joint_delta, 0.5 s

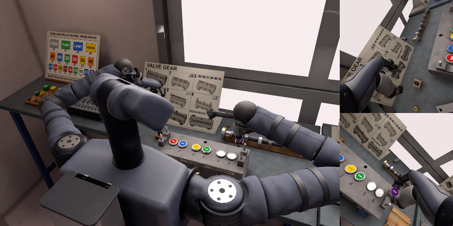R joints 94 60 -79 135 68 -84 66, 446 -179 195, 0 -1 -100, 99 16 0, 23, tips 15 27 124, 24 65 126, 7 65 125, -10 43 56, -22 42 51. L joints 87 59 -72 104 88 -68 5, 555 228 202, 0 1 -100, -78 63 0, 40, tips 14 -19 124, 24 -75 125, 6 -74 125, -10 -40 66, -21 -39 60. Torso joints 620. Base. Camera -323 -330 874, 71 39 -58, 43 -90 -8

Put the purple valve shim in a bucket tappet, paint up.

R451370434503379473639485t501510498i499495498m500495498r500499500l501500500 L501500500500501499500501t500500500i500500500m500500500r500500500l500500500 T499
